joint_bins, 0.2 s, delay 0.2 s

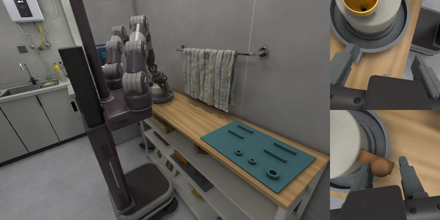R joints -51 37 0 119 71 -14 -50, 399 144 141, 48 23 -85, 45 -89 1, 45. L joints 50 36 9 96 -153 -68 29, 350 393 174, 7 -57 -82, -99 -12 -1, 94. Torso joints 664. Base. Camera -171 -858 529, 43 78 -45, 85 -52 -11

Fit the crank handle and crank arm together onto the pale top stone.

128 127 127 130 131 128 125 139 128 128 128 128 128 128 128 255 128 128 128 128
